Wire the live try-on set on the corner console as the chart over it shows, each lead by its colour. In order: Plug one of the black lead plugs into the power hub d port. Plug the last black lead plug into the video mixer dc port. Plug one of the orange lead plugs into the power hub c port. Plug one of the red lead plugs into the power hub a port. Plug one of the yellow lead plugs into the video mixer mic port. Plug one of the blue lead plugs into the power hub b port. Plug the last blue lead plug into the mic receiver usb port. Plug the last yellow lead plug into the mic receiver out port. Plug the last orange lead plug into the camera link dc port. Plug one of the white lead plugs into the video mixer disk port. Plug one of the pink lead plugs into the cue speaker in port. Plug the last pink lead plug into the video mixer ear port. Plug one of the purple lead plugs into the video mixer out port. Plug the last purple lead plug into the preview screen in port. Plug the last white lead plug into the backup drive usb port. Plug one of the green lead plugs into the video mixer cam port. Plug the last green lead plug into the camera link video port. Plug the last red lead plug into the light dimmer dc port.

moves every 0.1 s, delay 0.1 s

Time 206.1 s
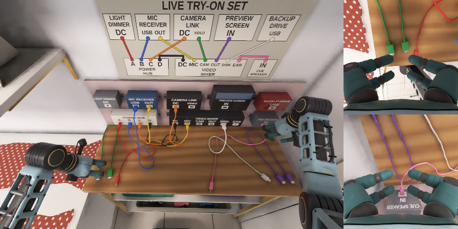C549 R614642335501599511401500515025t519480609i519520609m481521609r481479609e592608261 L425648306516597516599484496024t519521610i519480609m481480609r481520609e405611222 E500549

R490505453507537504500e471526457
R487508458507538505500e464523462
R483509463504539505500e460519470
R478510468502539506500e459515477
R473511475502539507500e455513482
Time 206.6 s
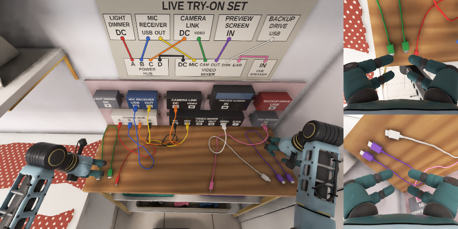C549 R609644318504598520422491562025t519480609i519520609m481521609r481479609e580619243 L425649306516597516599484496024t519521610i519480609m481480609r481520609e405611223 E500549

R469511481504539507500
R467509486504540507500
R466507488502539508500
R465506491501539508500
R466505492500539508500
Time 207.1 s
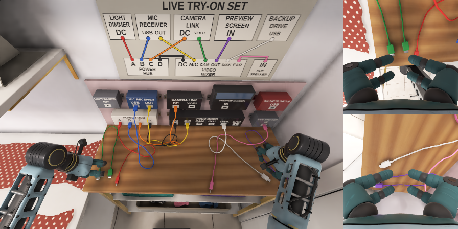C549 R596648311505598522468481593025t519480609i519520609m481521609r481479609e561622237 L425649306516597516599484496024t519521610i519480609m481480609r481520609e405611223 E500549

R466505494497539508500e467497501
R467504494495539508500e479497501
R469503495495539508500e491499497
R469503495497539508500e496500492
R470503495499539507500e499500488
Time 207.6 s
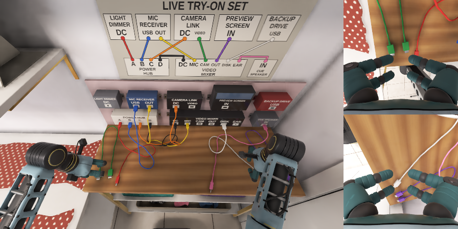C549 R582650309505599514525485596025t519480609i519520609m481521609r481479609e548622237 L425649306516597516599484496024t519521610i519480609m481480609r481520609e405611223 E500549

R470503495500539507500e500500486
R470503495501539507500e501500486
R470503495502539507500e502500486
R470503494504539507500e501499482
R470503494505539508500e501498478
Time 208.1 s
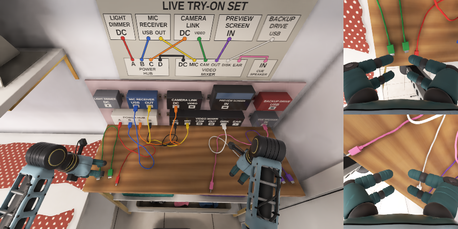C549 R569651308504599513573489567025t519480609i519520609m481521609r481479609e548622231 L425649306516597516599484496024t519521610i519480609m481480609r481520609e405611223 E500549

R469503493503538508500e502498483
R467504492499538508500e498499491
R466505492498538507500e496499493
R464507492498538507500e497499493
R463513492497537506500e501499494
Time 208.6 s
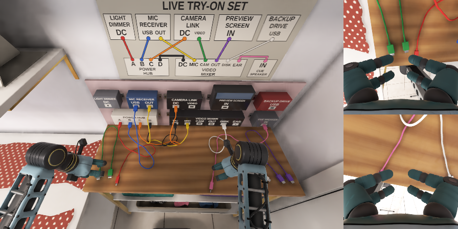C549 R555653305502599513598496518025t519480609i519520609m481521609r481479609e547621226 L425649306516597516599484496024t519521610i519480609m481480609r481520609e405611223 E500549

R465520492495536505500e502500499
R474527494491531504500e498500507
R485529495488524503500e498501514
R493522497490514502500e499501513
R498512498494507501500
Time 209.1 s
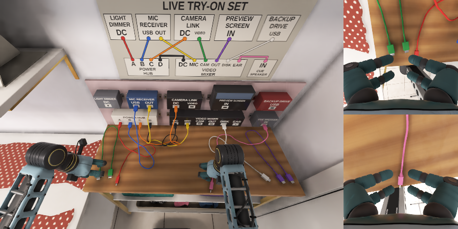C549 R544662303500600502596500473025t519480609i519520609m481521609r481479609e547621226 L425649306516597516599484496024t519521610i519480609m481480609r481520609e406611223 E500549

hold
hold
hold
hold
hold
hold
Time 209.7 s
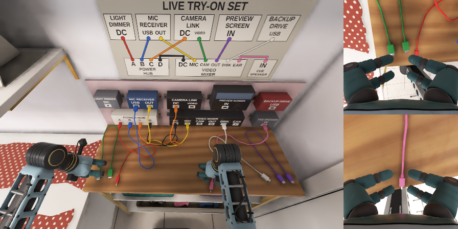C549 R543664302500600498595500470025t519480609i519520609m481521609r481479609e547621228 L425649306516597516599484496024t519521610i519480609m481480609r481520609e406611223 E500549

R502500500
hold
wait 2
R502506498500501500500
R503513497500502500500
R503517497
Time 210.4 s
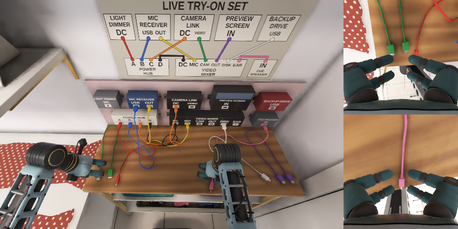C549 R543665302500600498595500470025t519480609i519520609m481521609r481479609e547621228 L425649306516597516599484496024t519521610i519480609m481480609r481520609e406611223 E500549

R502516498
R501512498
R501509499
R501505499
hold
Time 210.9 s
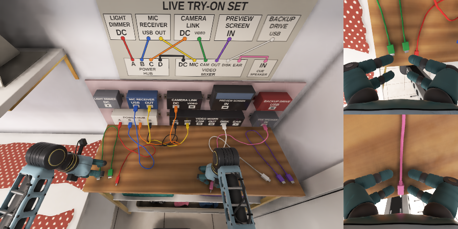C549 R544671302500600498595500468025t519480609i519520609m481521609r481479609e547621227 L425649306516597516599484496024t519521610i519480609m481480609r481520609e405611223 E500549

hold
Rt500504500i500495500m500495500r500505500
R501502499
Rt500504500m500495500r500505500
R501503499t500504501i500496501m500495500r500505500
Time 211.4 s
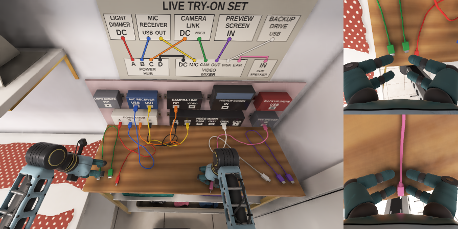C549 R544671302500600498595500468017t519483608i519516608m481517609r481483609e547621227 L425649306516597516599484496024t519521610i519480609m481480609r481520609e406611223 E500549

R501502499t500504501i500496501m500495501r500505501
R501501499t500504501i500496501
Rt500504501i500496501m500500501r500499501
R501501499t500505500i500495500m500501500r500499500
R501500499t500505500i500495500
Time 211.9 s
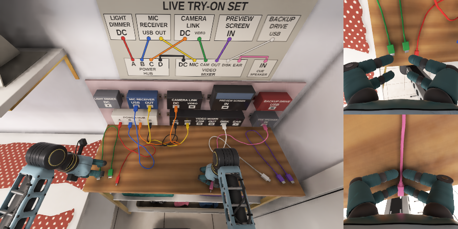C549 R544671302500600498595500468005t519489609i519511609m481513609r481487609e548621227 L425649306516597516599484496024t519521610i519480609m481480609r481520609e406611223 E500549

Rt500505500i500495500
R501498499t500505500i500495500
R500496499t500505500i500495500
R500492499500499500500t500501499i500499499m500499499r500501499
R500488500501496500500t500505496i500492494m500492496r500508496
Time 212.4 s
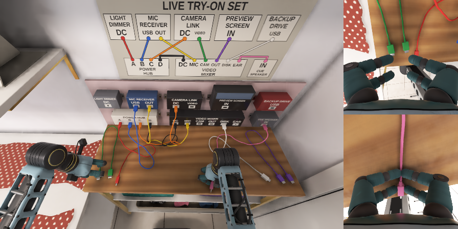C549 R544670302500600498595500468000t519494611i519508611m481514609r481486609e547621227 L425649306516597516599484496024t519521610i519480609m481480609r481520609e406611223 E500549

R500482502502488500500t500509492i500486488m500486491r500514491
R500477504504479500500t500511490i500483485m500484488r500516488
R502475510506470499500i500484486
R503476515508465498500e528504510
R506481518506463497500e531503516
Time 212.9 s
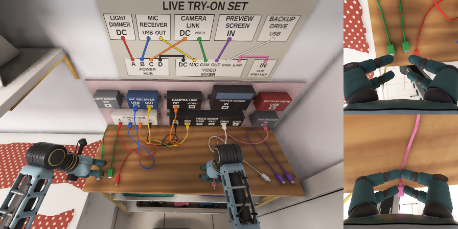C549 R544662304501600503600500493000t519494609i519506609m481511608r481488608e551622227 L425649306516597516599484496024t519521610i519480609m481480609r481520609e406611223 E500549

R507484519504462497500e531502521
R509487518503461496500
R510489517504461496500
R511490516504461495500
R512492514503462495500
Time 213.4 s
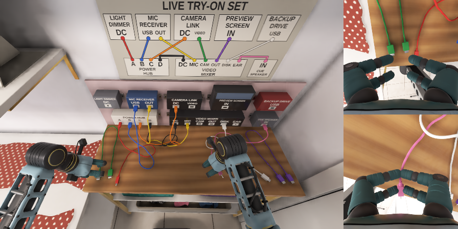C549 R547656312502599511588493546000t519494609i519506609m481511608r481489608e563622234 L425649306516597516599484496024t519521610i519480609m481480609r481520609e405611223 E500549

R514493512501462495500
R515494511500462495500
R516495509497461495500
R517495507495461495500
R519495505495461495500
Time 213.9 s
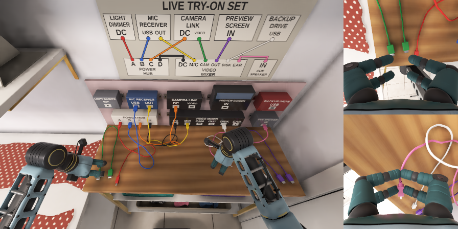C549 R553654317503599512549488586000t519494609i519506609m481511608r481489608e576620241 L425649306516597516599484496024t519521610i519480609m481480609r481520609e405611223 E500549

R520496504496461495500
R521496504496461496500
R522496504494461497500
R523497504492461498500
R523497505492461498500
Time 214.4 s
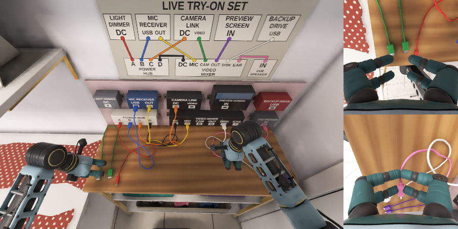C549 R561652319504600507495493600000t519494609i519506609m481511608r481489608e588615247 L425649306516597516599484496024t519521610i519480609m481480609r481520609e405611223 E500549

R523497506494461499500
R523497507497461499500
R522498510499461500500
R521498513500461500500
R520499516500461500500
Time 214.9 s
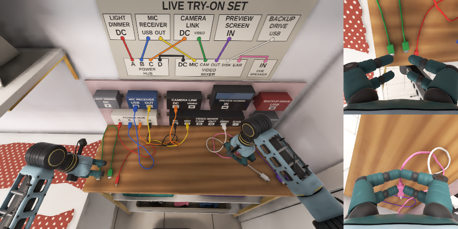C549 R570651322503600502442500581000t519494609i519506609m481511608r481488608e598608251 L425649306516597516599484496024t519521610i519480609m481480609r481520609e405611223 E500549

R518499519501462499500
R516500521501462499500
R514500524501461500500
R512500526501461500500
R511500528501463500500
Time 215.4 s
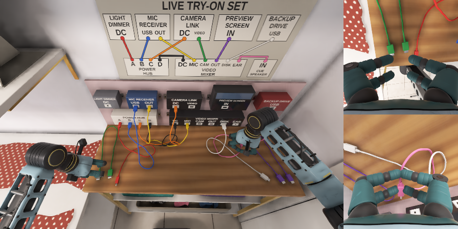C549 R577651331502600504408500538000t519494609i519506609m481511608r481488608e603602257 L425649306516597516599484496024t519521610i519480609m481480609r481520609e405611223 E500549

R508500529501470500500
R505500529501478500500
R503500524501487500500
R501499518
hold
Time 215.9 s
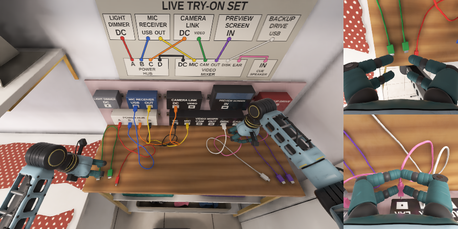C549 R580652342500600504400500503000t519494609i519506609m481511608r481488608e601598265 L425649306516597516599484496024t519521610i519480609m481480609r481520609e405611222 E500549

R500499504i500486488
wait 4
R499499499
hold
R498499499
hold
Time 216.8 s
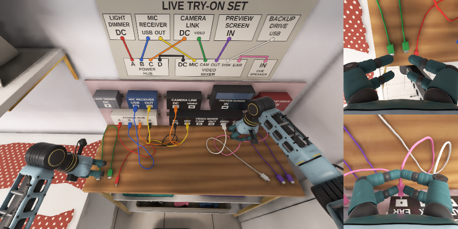C549 R580652345500600505400500503000t519494609i519505608m481511608r481488608e600598268 L425649306516597516599484496024t519521610i519480609m481480609r481520609e405611222 E500549

R499500499
hold
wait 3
R500499502500501500500
R500500504501501499500
R500500507502502499500
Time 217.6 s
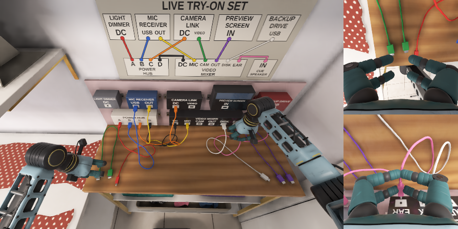C549 R580652345500600505400500503000t519494609i519505608m481511608r481488608e599598268 L425649306516597516599484496024t519521610i519480609m481480609r481520609e405611222 E500549

R500501508
R500500507
R500500506
R500500505
R500500504
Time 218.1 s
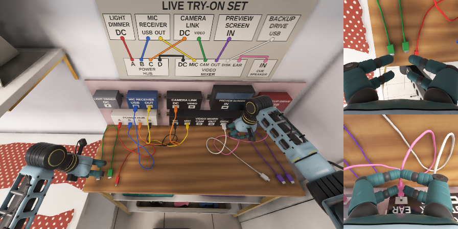C549 R580652348501600506400501505000t519494609i519505608m481511608r481488608e598598270 L425649306516597516599484496024t519521610i519480609m481480609r481520609e405611222 E500549

R500500503
R500499502
R500499501
hold
hold
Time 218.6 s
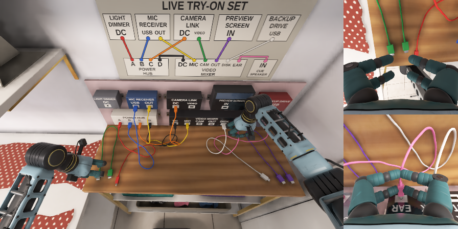C549 R580652350501600506400501505000t519494609i519505608m481511608r481488608e597597271 L425649306516597516599484496024t519521610i519480609m481480609r481520609e405611222 E500549

R500500502
R500500505
R500500508
R500500510
R500501511
